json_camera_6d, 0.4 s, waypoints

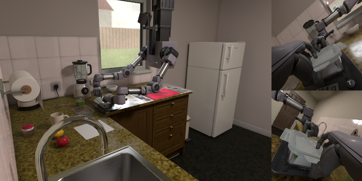R -315 78 1604, 21 93 -30, 16 -33 -93, 21, tips 18 23 108, 23 74 110, 5 43 75, -11 40 66, -27 38 59. L -236 106 1504, -38 61 70, 56 75 -35, 21, tips 16 -23 108, 23 -75 110, 5 -44 74, -11 -40 66, -27 -38 60. Base. Camera 570, 0 -96 -27
{"right": {"position": [-0.315, 0.078, 1.604], "rotation": [0.966, -0.145, 0.215, 0.157, -0.335, -0.929], "gripper": 0.021, "thumb": [0.018, 0.023, 0.108], "index": [0.023, 0.074, 0.110], "middle": [0.005, 0.043, 0.075], "ring": [-0.011, 0.040, 0.066], "little": [-0.027, 0.038, 0.059]}, "left": {"position": [-0.236, 0.106, 1.504], "rotation": [0.732, -0.258, 0.630, 0.562, 0.751, -0.346], "gripper": 0.021, "thumb": [0.016, -0.023, 0.108], "index": [0.023, -0.075, 0.110], "middle": [0.005, -0.044, 0.074], "ring": [-0.011, -0.040, 0.066], "little": [-0.027, -0.038, 0.060]}, "base": [0.000, 0.000, 0.000]}

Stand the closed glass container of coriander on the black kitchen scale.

{"right": {"position": [-0.321, 0.077, 1.611], "rotation": [0.966, -0.146, 0.213, 0.154, -0.335, -0.929], "gripper": 0.021, "thumb": [0.016, 0.022, 0.108], "index": [0.023, 0.075, 0.110], "middle": [0.005, 0.043, 0.075], "ring": [-0.011, 0.040, 0.066], "little": [-0.027, 0.038, 0.059]}, "left": {"position": [-0.231, 0.107, 1.497], "rotation": [0.732, -0.258, 0.631, 0.563, 0.751, -0.345], "gripper": 0.024, "thumb": [0.015, -0.019, 0.108], "index": [0.023, -0.075, 0.110], "middle": [0.005, -0.044, 0.074], "ring": [-0.011, -0.039, 0.066], "little": [-0.027, -0.038, 0.060]}, "base": [0.000, 0.000, 0.000]}
